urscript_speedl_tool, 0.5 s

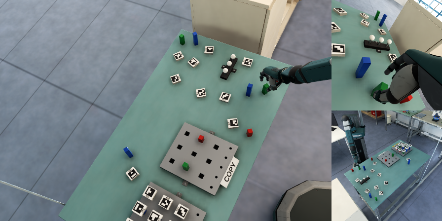R 291 1225 735, -16 99 -6, -34 0 94, 30, tips 15 16 124, 15 77 126, 6 44 74. Base. Camera 1322, -13 88 45, 99 15 0

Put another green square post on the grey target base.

speedl(in_tool([-0.018, 0.006, 0.002, 0.00, 0.00, 0.02]), a=5)
rq_move(177)
set_thumb([0.000, 0.000, 0.000])
set_index([0.000, 0.000, 0.000])
set_middle([0.000, 0.000, 0.000])
set_base([0.000, 0.000, 0.000])
